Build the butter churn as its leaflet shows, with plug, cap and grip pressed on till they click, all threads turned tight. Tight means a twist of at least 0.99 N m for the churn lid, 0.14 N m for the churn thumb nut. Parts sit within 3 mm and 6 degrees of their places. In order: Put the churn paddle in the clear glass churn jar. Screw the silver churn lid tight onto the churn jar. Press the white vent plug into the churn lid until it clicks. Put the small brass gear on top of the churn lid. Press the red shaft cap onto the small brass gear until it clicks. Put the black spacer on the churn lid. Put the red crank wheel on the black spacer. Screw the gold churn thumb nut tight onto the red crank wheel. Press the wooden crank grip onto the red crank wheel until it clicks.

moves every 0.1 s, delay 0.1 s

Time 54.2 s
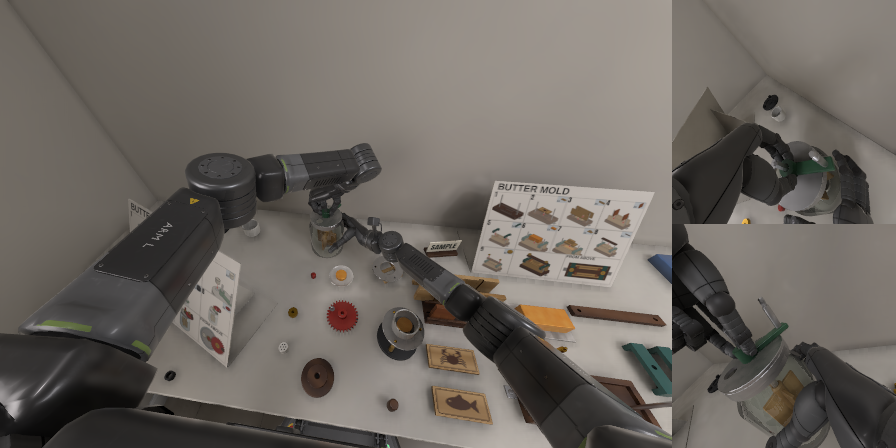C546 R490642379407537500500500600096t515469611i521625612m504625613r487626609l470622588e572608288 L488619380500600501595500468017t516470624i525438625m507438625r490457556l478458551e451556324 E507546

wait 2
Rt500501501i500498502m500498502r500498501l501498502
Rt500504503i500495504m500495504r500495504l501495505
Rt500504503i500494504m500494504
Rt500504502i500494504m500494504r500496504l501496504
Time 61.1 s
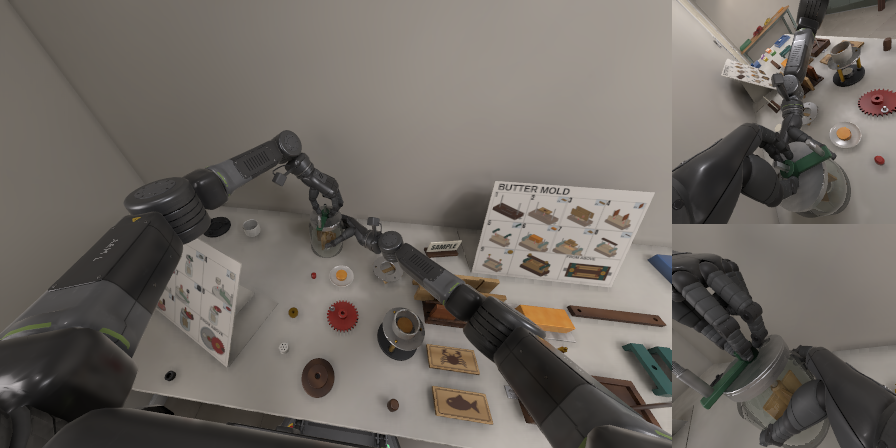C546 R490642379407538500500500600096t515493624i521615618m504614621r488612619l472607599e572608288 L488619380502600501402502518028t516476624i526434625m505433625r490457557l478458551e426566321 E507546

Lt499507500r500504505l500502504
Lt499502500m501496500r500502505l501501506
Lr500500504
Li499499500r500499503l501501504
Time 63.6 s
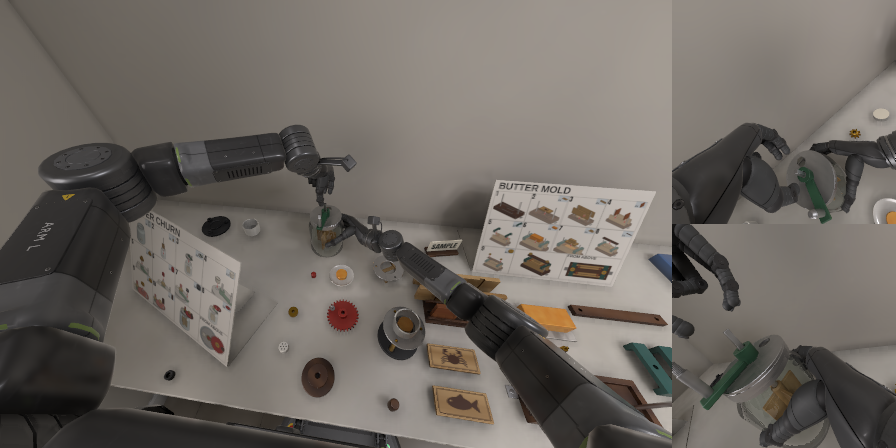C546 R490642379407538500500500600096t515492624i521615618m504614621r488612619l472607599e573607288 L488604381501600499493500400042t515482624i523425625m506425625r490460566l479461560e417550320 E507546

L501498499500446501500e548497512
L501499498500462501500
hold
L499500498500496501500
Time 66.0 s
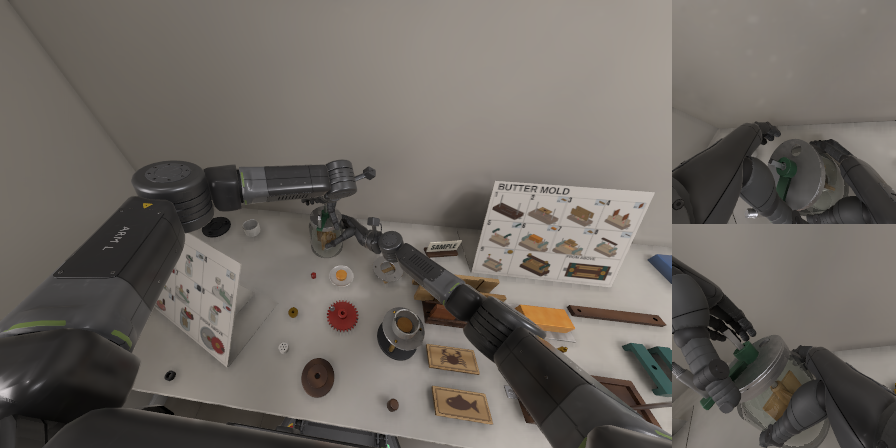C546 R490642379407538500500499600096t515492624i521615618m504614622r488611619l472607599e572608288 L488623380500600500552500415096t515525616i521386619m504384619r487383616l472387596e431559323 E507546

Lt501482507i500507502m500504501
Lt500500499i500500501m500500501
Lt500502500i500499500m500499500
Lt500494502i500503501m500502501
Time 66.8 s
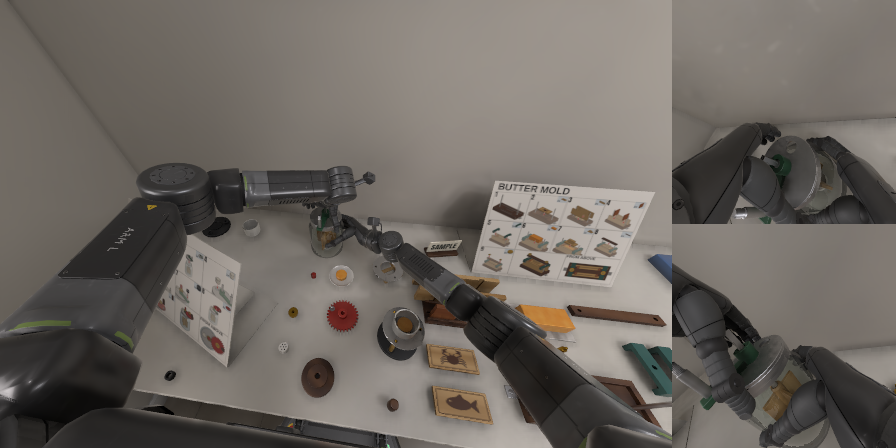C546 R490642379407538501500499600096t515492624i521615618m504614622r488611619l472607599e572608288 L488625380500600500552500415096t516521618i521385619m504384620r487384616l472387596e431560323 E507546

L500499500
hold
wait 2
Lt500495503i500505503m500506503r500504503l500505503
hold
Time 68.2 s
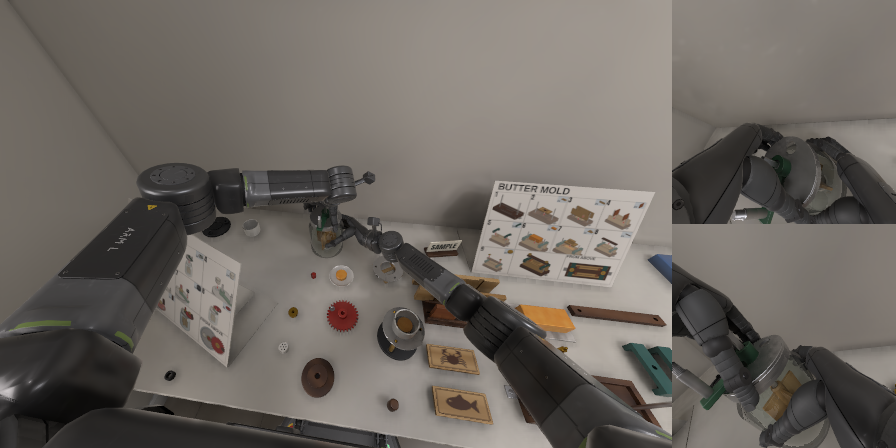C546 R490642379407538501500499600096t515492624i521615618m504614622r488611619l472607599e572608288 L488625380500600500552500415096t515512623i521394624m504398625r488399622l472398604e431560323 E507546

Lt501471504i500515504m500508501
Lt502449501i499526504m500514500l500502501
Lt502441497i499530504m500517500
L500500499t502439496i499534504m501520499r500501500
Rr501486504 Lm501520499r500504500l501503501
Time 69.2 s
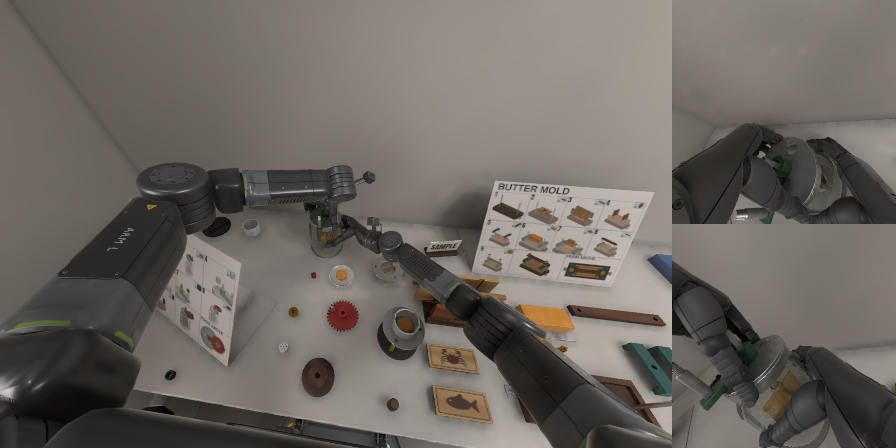C546 R490642379407538501501499600096t515491624i521614618m504613622r488611620l472607599e572608288 L488625380500600500550500414096t515509624i520397625m503399626r487405622l472404606e430560323 E507546

L500502499500541500500
L500502499500544500500
L500502499499545500500
L501502499499545500500
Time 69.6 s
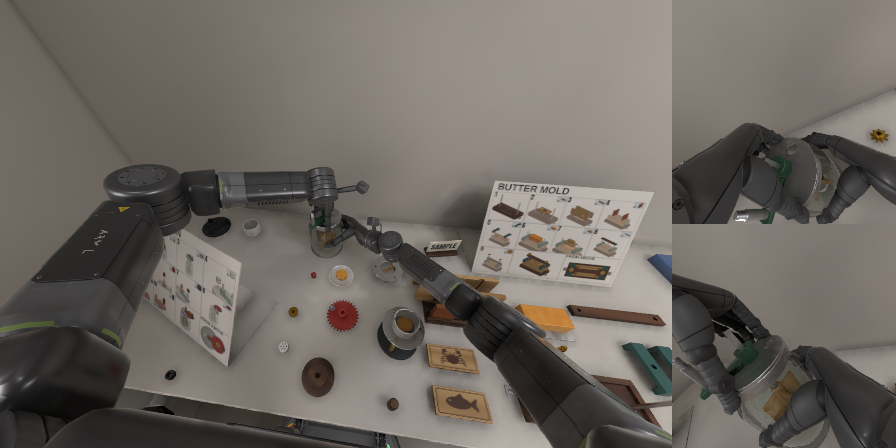C546 R490642379407538501501499600096t515491624i521614618m504613622r487611620l472607599e572608288 L488625381500600500507500400096t515509624i520397625m503400626r487405622l472404606e420560321 E507546

L501502498500544500500
L501502498500544500500
L500502499500545500500
L501502499500543500500
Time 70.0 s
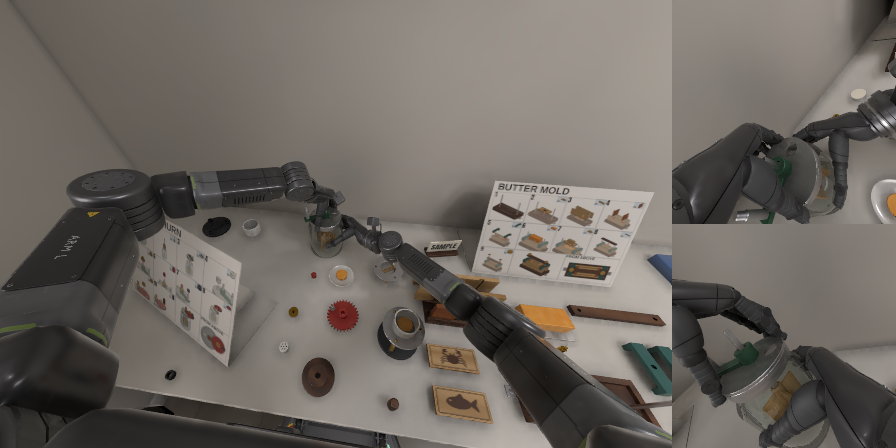C546 R490642379407538501501499600096t515491624i521614618m504613622r487610620l472607599e572608288 L488625380500600500449500414096t516509624i520397625m503400626r487406622l472404606e411560318 E507546

L501502499500529500500
L502502499500514500500t500438496r501504500
hold
hold
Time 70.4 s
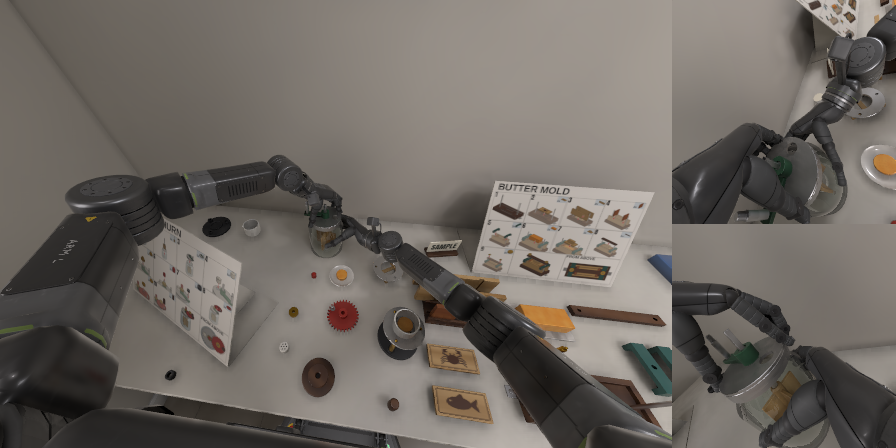C546 R490642379407538501501499600096t515491624i521614618m504613622r487610620l472607599e572608288 L488625381500600500419500441096t516510624i520398625m503401626r487406622l472404606e410562317 E507546

hold
L501502499500502500500t499438496i500531503r500502500
Rt498551499i500478506r501488503 L501502499500504500500
L501502499500506501500
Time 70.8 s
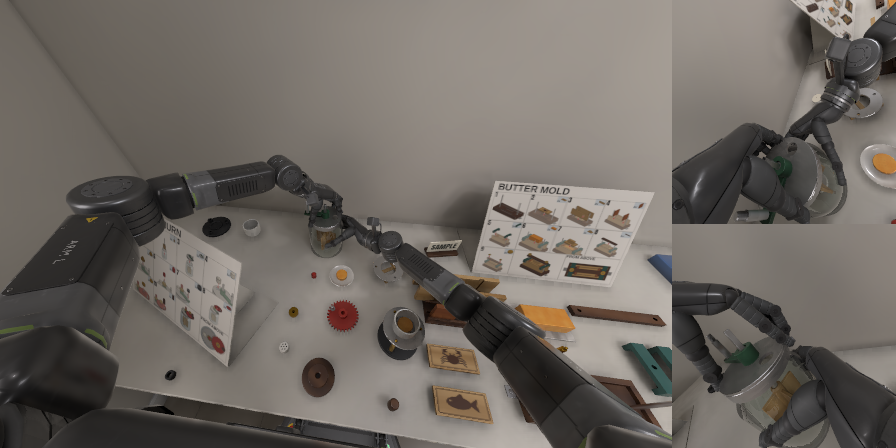C546 R490642379407538501501499600096t515491624i521614618m504613622r487610620l472607599e572608288 L488625381501600500418501442096t516510624i521398625m503401626r487406622l472404606e410562317 E507546

L501502499500508501500
L501502498500508501500
L501503498500508500500
L501503498500509501500
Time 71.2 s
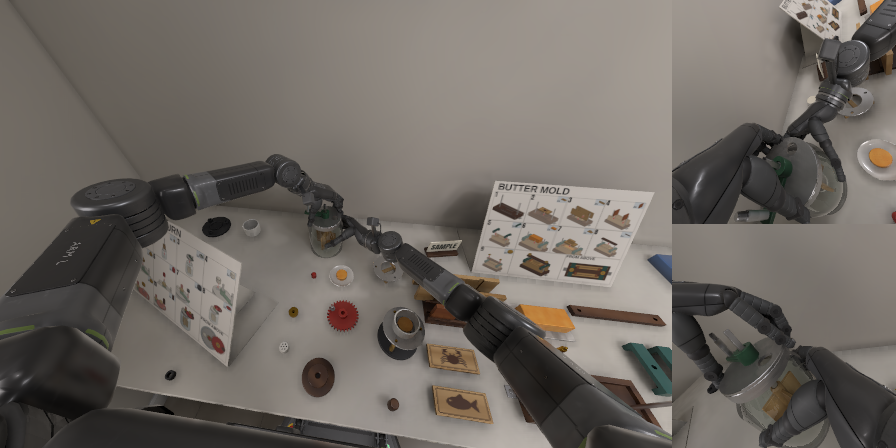C546 R490642379407538501501499600096t515491624i521614618m504613622r488611620l472607599e572608288 L488625381501600500414500449095t516510624i520398625m503401626r487406622l472404606e411564317 E507546

L502503498500509501500t497438496
L502502498500509501500
L502503498500509501500t495438496m502517499r501501500
L502503498500509501500
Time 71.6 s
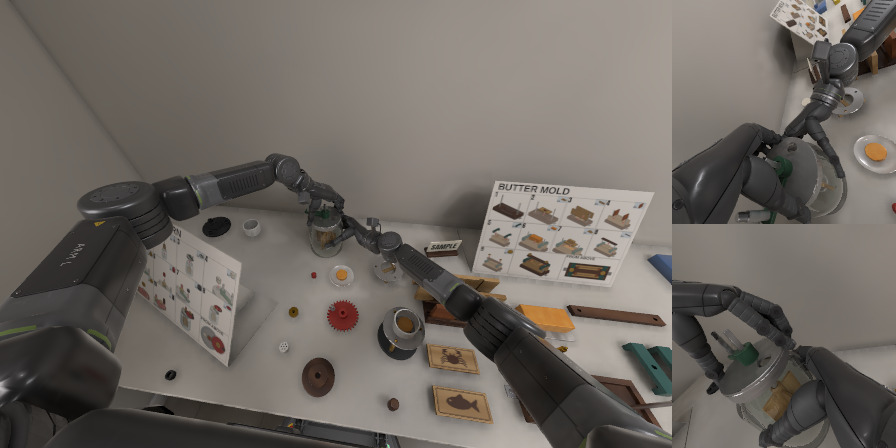C546 R490642379407538502502499600096t515491624i521614618m504613622r488611620l472607599e573608288 L488625381501600500409501458095t518510624i520398625m503401626r487406622l472404606e412565318 E507546

L501503498500508501500
Lt494438496m503517499
L502503497500505500500
L502503497500506501500t492438496
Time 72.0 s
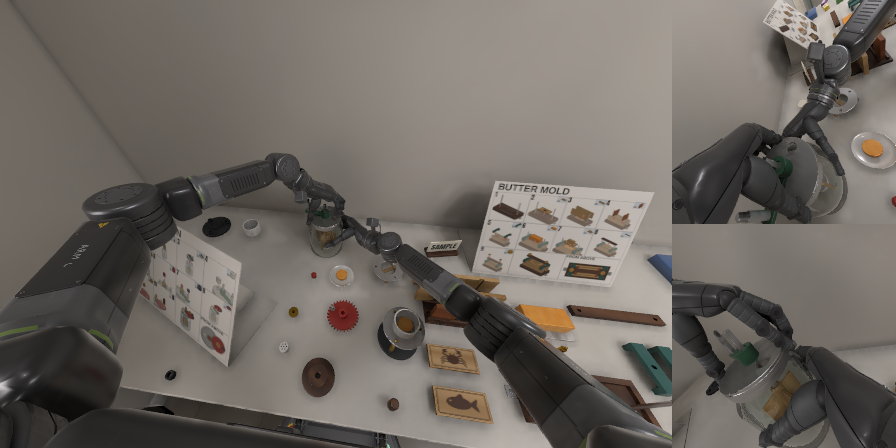C546 R490642379407538503503499600096t515491624i521614618m504613622r488611620l472607599e573608288 L488625381501600500407501463096t518510624i520398625m503401626r487406622l472404606e413566318 E507546

L502503497500506501500
L502503497500506501500
L502503497500506501500t491437496i501531504
L502503497500506501500
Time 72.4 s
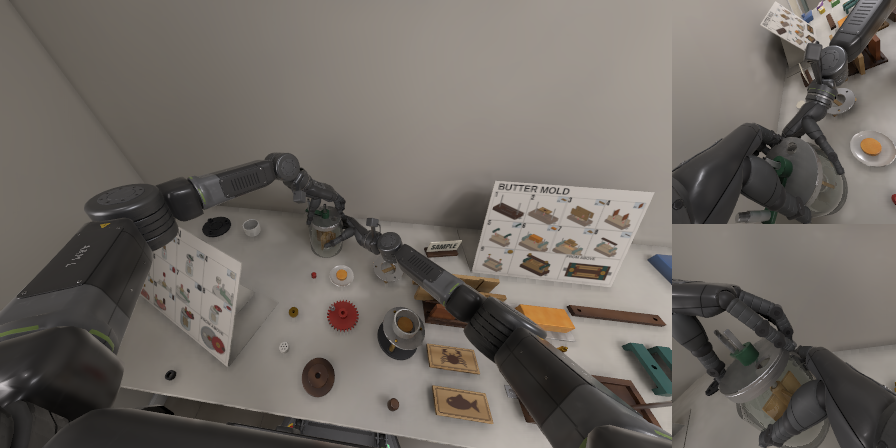C546 R490642379407538503503499600096t515491624i521614618m504613622r487611620l472607599e573608288 L488625381501600500406501466096t518510624i520398625m503401626r487406622l472404606e413567318 E507546

L502503497500506501500t490437495
Rt496551499 L502503497500506501500
L502503497500506501500
L502503497500507501500t489438495i502531504
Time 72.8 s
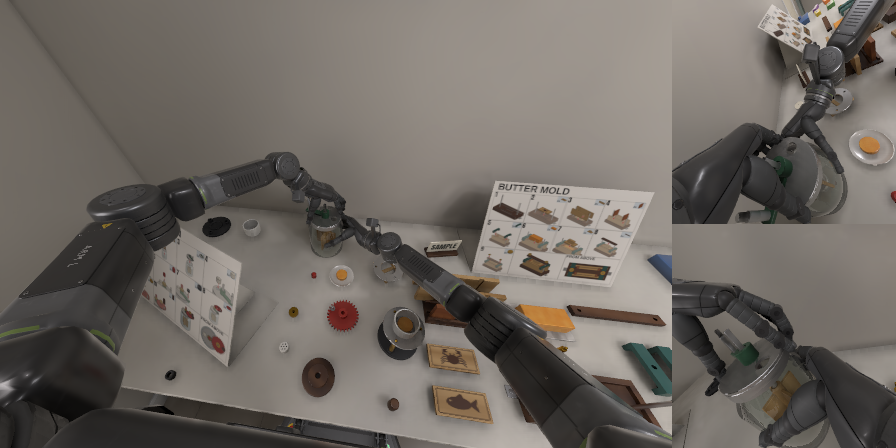C546 R490642379407538503503499600096t515491624i521614618m504613622r487611620l472607599e573608288 L488625381501600500405501468095t517510624i520398625m503401626r487406622l472404606e414567318 E507546

hold
L502503497500507501500
L502503497500507501500t488437495m503517499
L502503497500507500500
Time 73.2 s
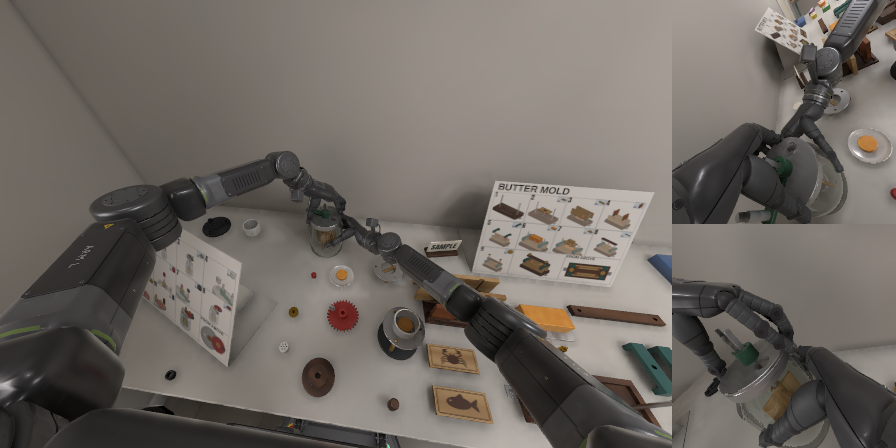C546 R490642379407538504504499600096t515491624i521614618m504613622r487611620l472607599e573608288 L488625381500600500404501471095t517510624i520398625m503401626r487406622l472404606e414567318 E507546

L502503497500507501500t487437495
L501503497500507501500
R501499499500500500500 L501499499500500500500
Lt486437495m504518499r501502500
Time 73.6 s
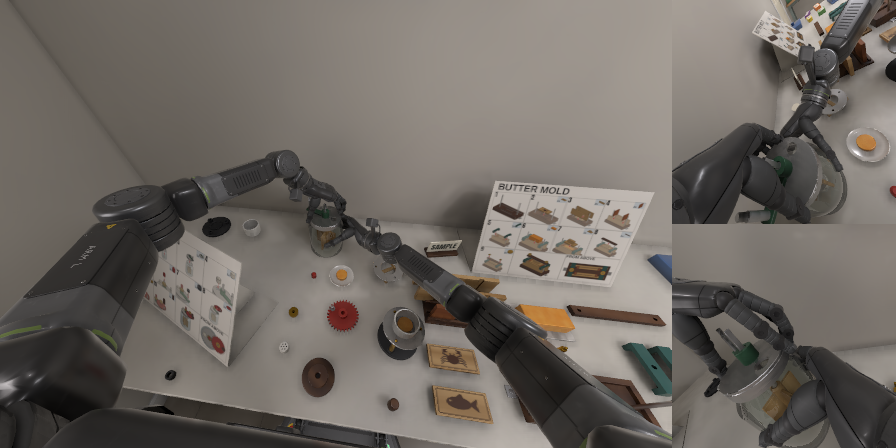C546 R490642379407538504504499600096t515491624i521614618m503613622r487611620l472607599e573608288 L488625381501600500404501473096t517510624i520398625m503401626r487406622l472404606e415568318 E507546

hold
Rt494551499m502479503r502488503 Lt493438495r501506501
hold
R501499499500500500500
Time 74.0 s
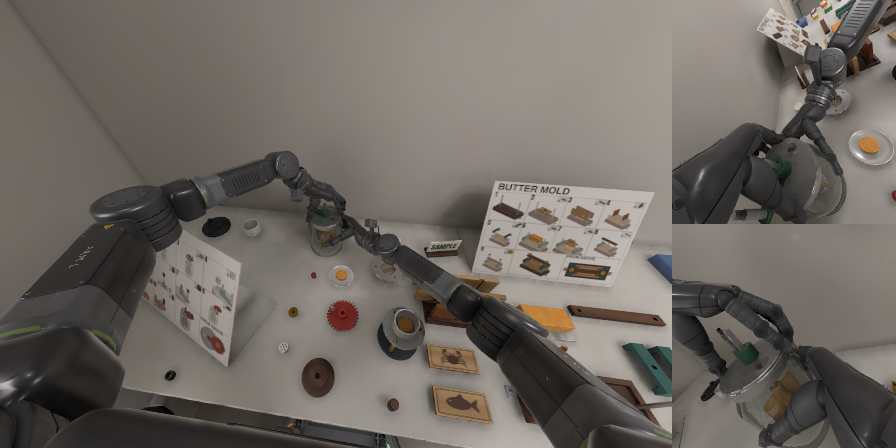C546 R490642380408538507507498600096t516491624i521615618m504613622r488611620l472607599e573608288 L488625381501600500405501469095t511510623i522398625m505400626r488405622l472404606e414568318 E507546

Lt495438496i500530504m502518499
hold
Lt498438496r500506500
Lt499438496
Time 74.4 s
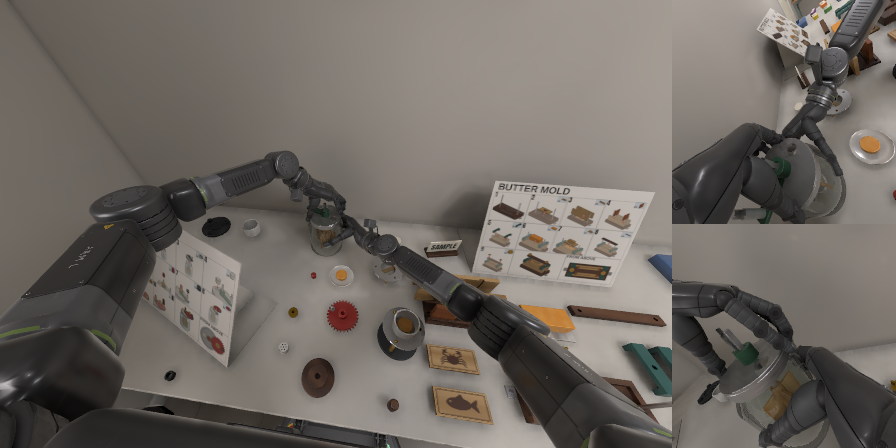C546 R490642380408538509509498600096t515491624i521614618m504613622r488611620l472607599e574607288 L488625381501600500405501470095t510509623i522398625m505400626r488404622l472404606e414567318 E507546

Lt500438496i499530504m501519499
hold
Rt496526503i500489504m500489502r500494502 Lt499468503i500514503m501510500r500503500
Rt501500500i499500500m500499500r500499500 Lt499500500i501500500m501500500r501500500
Rt500499499i500501499m500501499r500501499l500501499 Lt499501500i501499500m501499500r500499500l500499500
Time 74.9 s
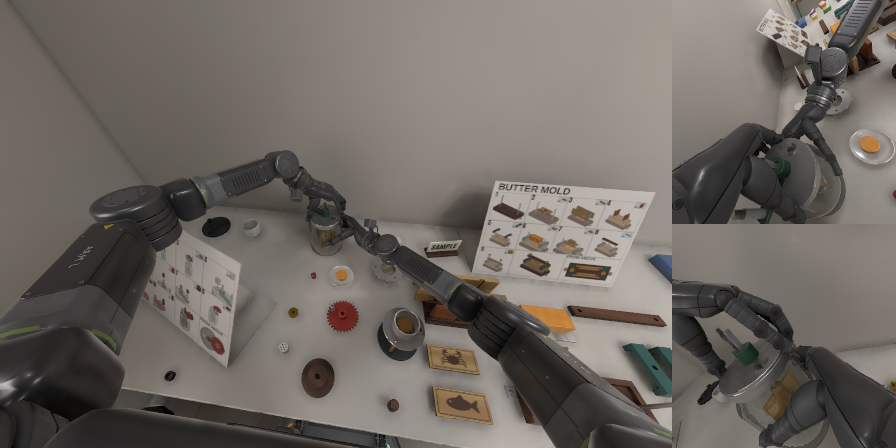C546 R490642380408538509509498600096t515491624i521615618m504613622r488611620l472607599e574607288 L488625381501600500405501470096t511510623i521398625m504400626r487404622l472404606e414567317 E507546

Rt500499499i500502499m500502499r500502499l500502499 Lt499501500i501498500m501498500r500498500l500498499
Rt499499499i500502498m500502498r500503499l500503498 Lt499501500i501498499m500498500r500498500l500498499
Rt499498499i500503498m500502498r500503498l500503498 Lt500501499i500497499m500498500r500497500l500497499
Rt499491496i500509493m500507494r500509494l500509492 Lt502507496i500488494m500490496r500488498l499487492
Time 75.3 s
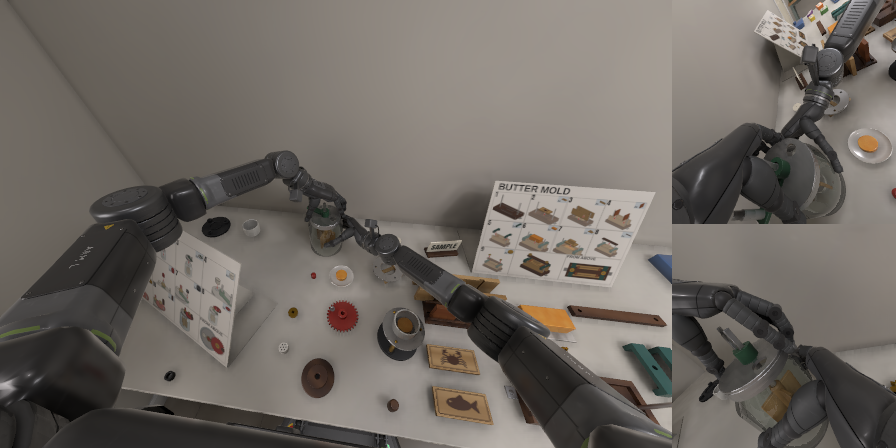C546 R490643380408538507507498600096t516489622i521618616m504616620r488614618l472610598e574608288 L488625381501600500404501472096t510513622i522396625m504397626r487402622l472403606e414568318 E507546

Rt498483491i500511492m500509493r500511492l499510491 Lt504511494i499485491m500487494r500482494l500487492
Rt500484491i500509493r500509493 Lt503508496
Rt498489493i500503497r500505496 Lt501504498i500497497l500493495
Rt501495496i500499501 Lt501501500
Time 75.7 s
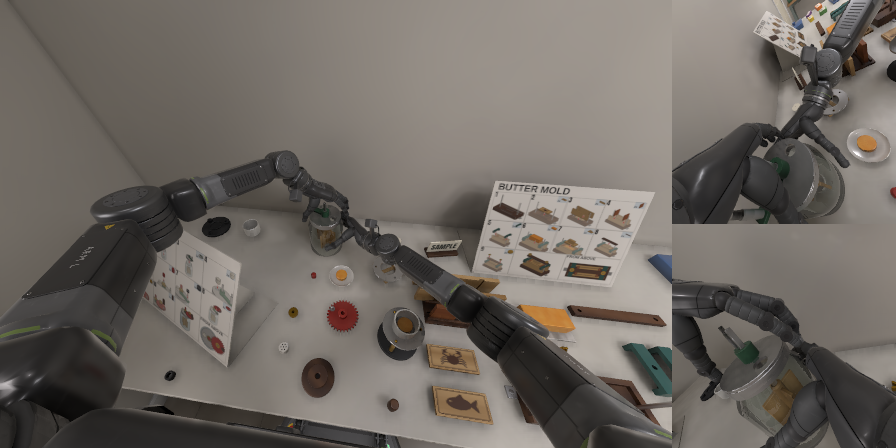C546 R490642380408538507507498600096t515472614i521629608m504625613r488624610l471620589e573608288 L488625381501600500404501472096t513522617i521383617m504384620r487385616l472390598e414568318 E507546

Ri500497503 Li500502501
Ri500497503 Lt499500500
Lt501500500
hold
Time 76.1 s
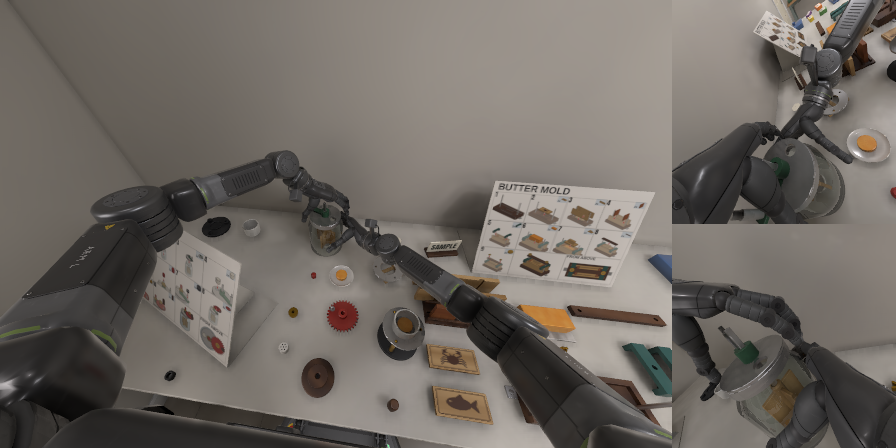C546 R490642379408538507507498600096t515469611i521626610m504626613r488626609l470620589e573608288 L488625381501600500404501472096t514522618i521384618m504384620r487384616l472386596e414568318 E507546

hold
L500493499
L500483499
R506496498500498500500 L500473499
R517492497500497500500 L501469498
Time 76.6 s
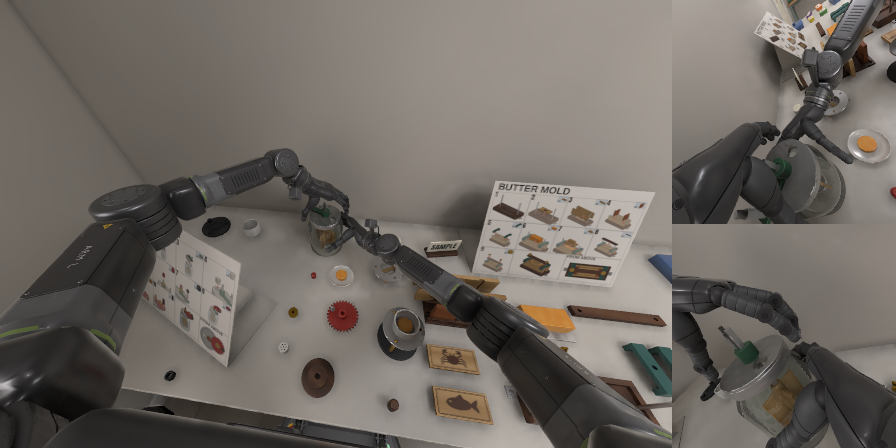C546 R490642379408538507507499600096t515468611i521625611m504626613r488626609l470620589e574608287 L488621381501600500404501472096t515522618i521384618m504384620r487384616l472386596e413565318 E507546

R529487496 L501467498
R539483496 L502466499
R537484496 L501470499
R528488497 L501476498e500485501
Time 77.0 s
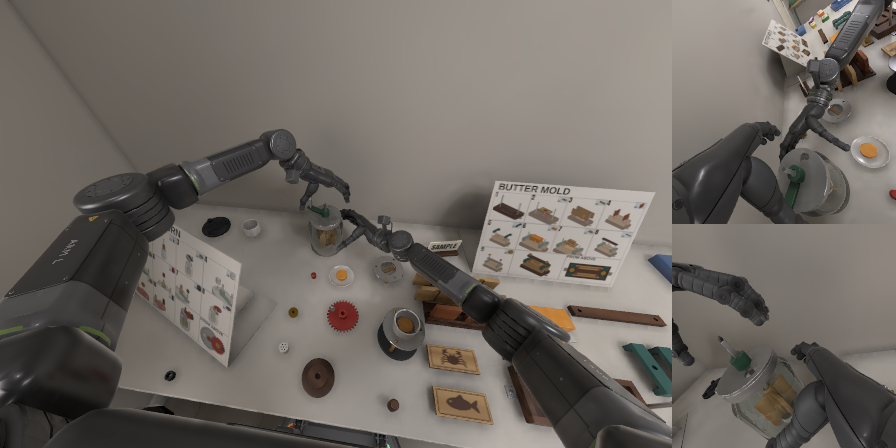C546 R499638379408538505504499600096t515468611i521625611m504626613r488626609l470620589e582606286 L488610381501600500404501472096t515522618i521384618m504384620r487384616l472386596e413561318 E507546

R515492498 L500484499e501490501
L500492499
hold
R500500499
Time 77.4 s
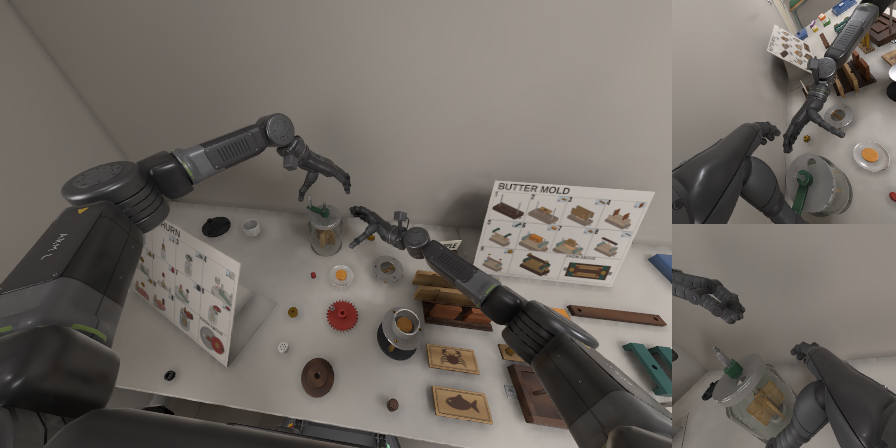C546 R507635378407538504504498600096t515468611i521625611m504626613r488626609l470620589e587604284 L488603381501600500404501472096t515522618i521384618m504384620r487384616l472386595e412557318 E507546

hold
L500499498
hold
hold
R501499499
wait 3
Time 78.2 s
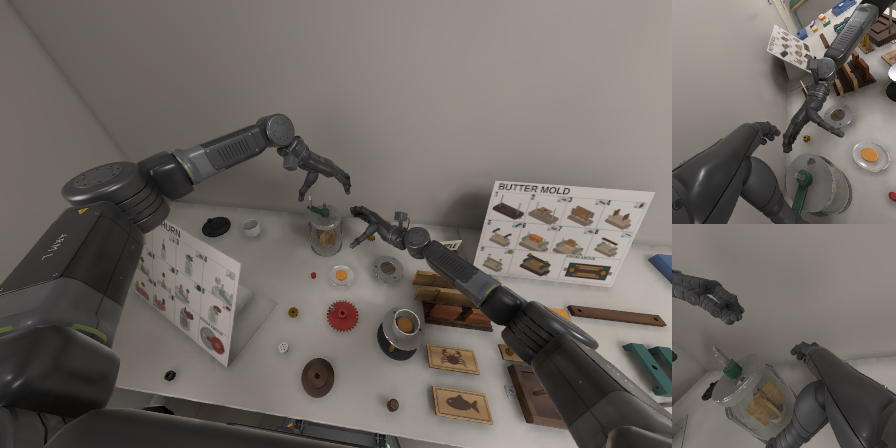C546 R507635378407538504504499600096t515468611i521625611m504626613r488626609l470620589e587605284 L488604380501600500404501472096t515522618i521384618m504384620r487384616l472386595e412557318 E507546

R514497499499498496500 L498495496500495500500
R528494500497496492500 L496490493500490500500
R543492501495496488500e528467508 L493485490501485500500
R547493498493495485500 L493483487501482500500
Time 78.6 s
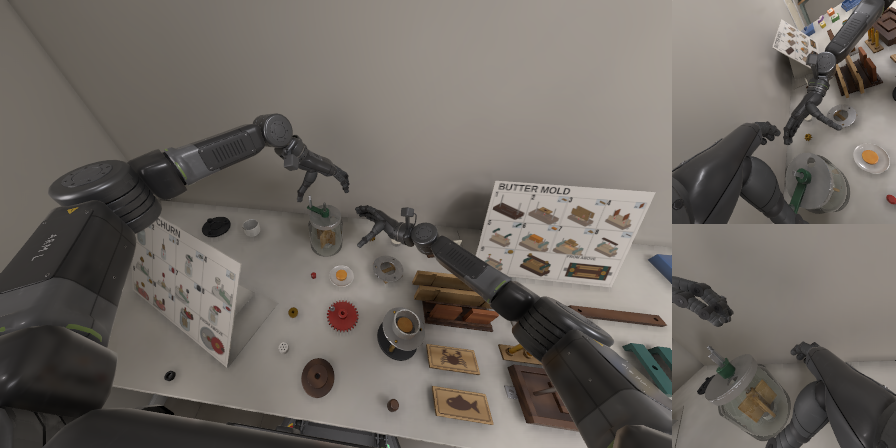C546 R514635378410544500501501600096t515468611i521625611m504626613r488626609l470620589e591601284 L487602379501600500407501464096t515522618i521384618m504384620r487384616l472386595e410556317 E507546

R541494489492494483500 L492483486500480500500
R528496479492492483500 L492482486500480500500
R515497470493490483500 L491482486500480500500
R508496465494489483500 L490482487500480500500e487483491
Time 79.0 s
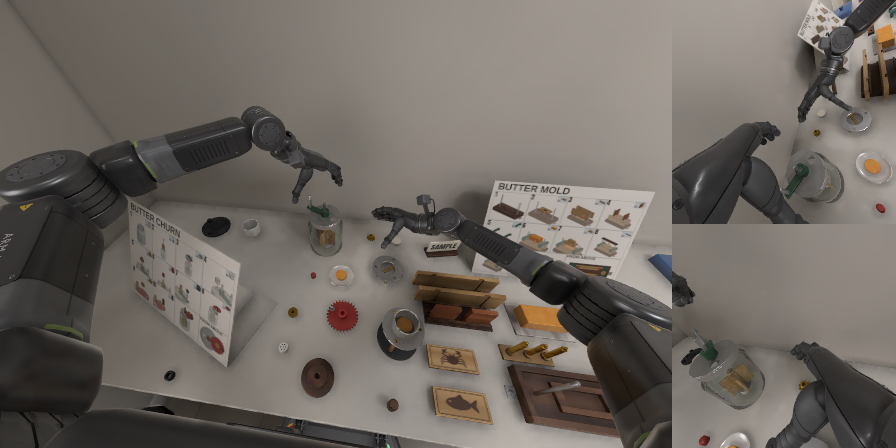C546 R530634371425564485492513599096t515468611i521625611m504626613r488626609l470620589e604584286 L483594373501600501422501438096t515522618i521384618m504384620r487384616l472386595e400549312 E507546

R506495463495490483500 L490483487499480500500e490483492
R509495465495493482500 L491482487499480500500e491483492
R514495470496496480500 L492483486500480500500
R516493475497498480500 L492482486500480500500
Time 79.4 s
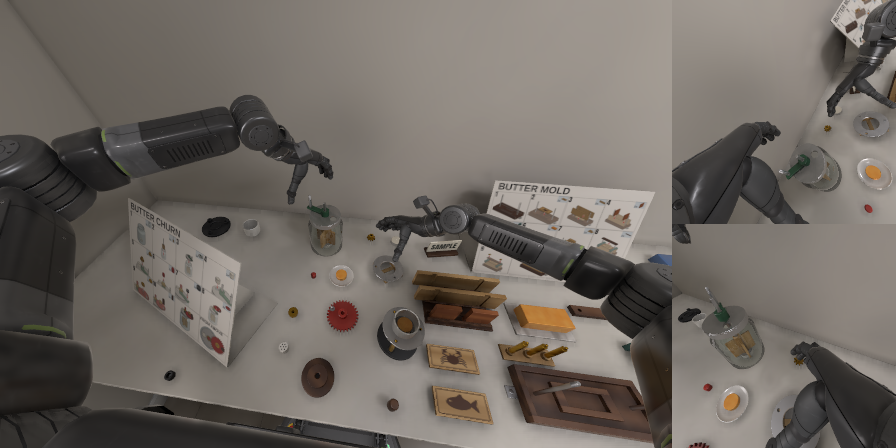C546 R534633359442577475486521597096t515468611i521625611m504626613r488626609l470620589e610575285 L480588369501600501439501421096t515522618i521384618m504384620r487384616l472386595e397543310 E507546

R518491478499500479500 L491482487500479500500
R517489479500501479500 L490482487499479500500
R510485478503501480500 L491483487499481500500
R500482476505499481500e501478502 L492484487500482500500
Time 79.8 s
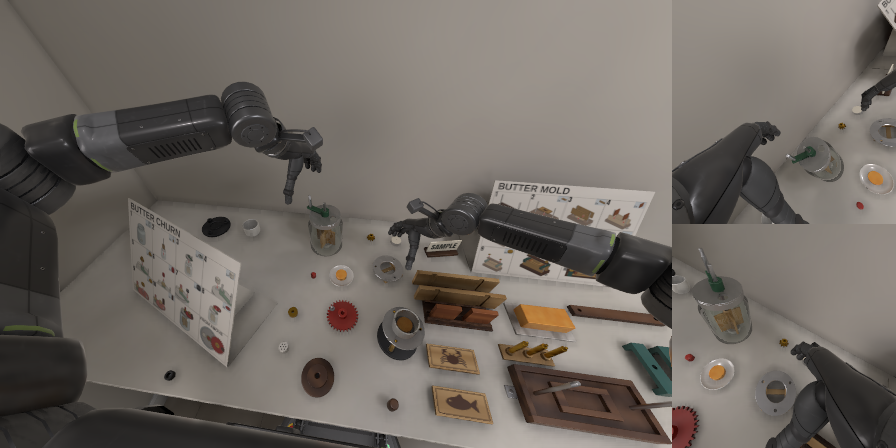C546 R542630349469592475495524597096t515468611i521625611m504626613r488626609l470620589e614563283 L475581364500600500467500406096t515522618i521384618m504384620r487384616l472386595e395537307 E507546

R487477474508497482500e497480506 L494487490500486500500
R476473473510495484500e492480511 L496491493500491501500
R467470473512494486500
R464468476513494489500 L499497498500498500500
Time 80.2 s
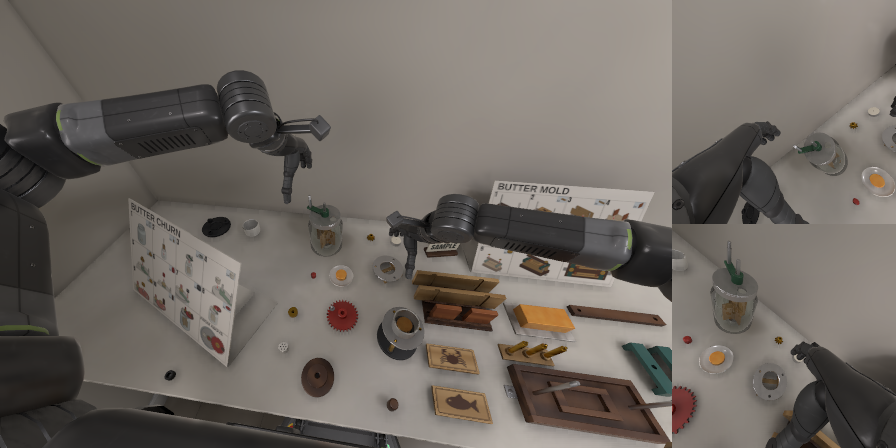C546 R535620340491599488494512599096t515468611i521625611m504626613r488626609l470620589e612555287 L474577361500600501480501402096t515522618i521384618m504384620r487384616l472386595e395535307 E507546

R469474482511495492500
R479483489508497495500 L500499499500500500500
R489491495
R497496497
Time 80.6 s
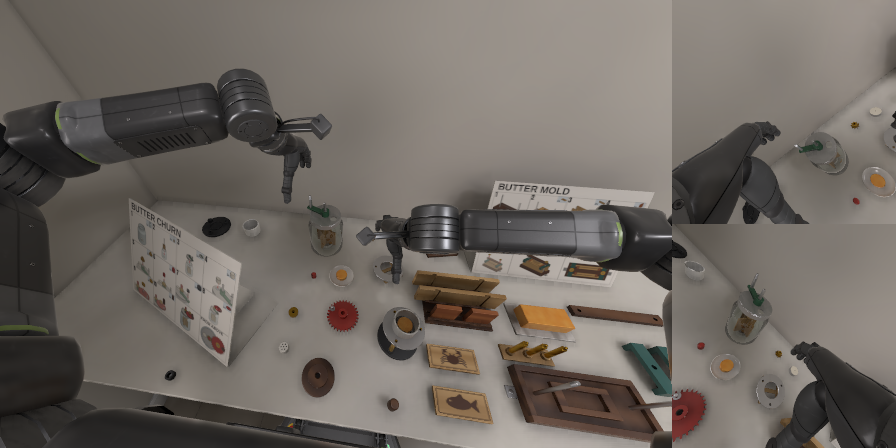C546 R527613335500600500490500600096t515468611i521625611m504626613r488626609l471620589e606552292 L474577361500600501481501402096t515522618i521384618m504384620r487384616l472386595e396535307 E507546

hold
hold
R500499499
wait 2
R499499500
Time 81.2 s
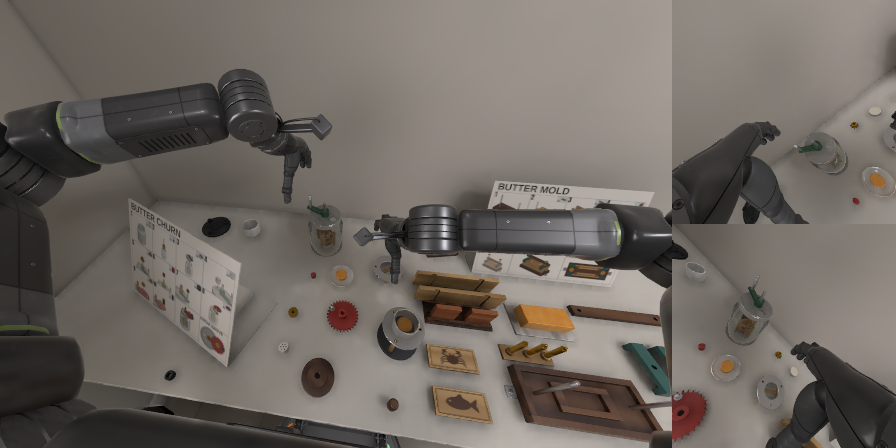C546 R527612335500600499490501599096t515468611i521625611m504626613r488626609l471620589e606552292 L474578361500600501481500402096t515522618i521384618m504384620r487384616l472386595e395535307 E507546

hold
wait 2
B500500501
B499500510
B497500527
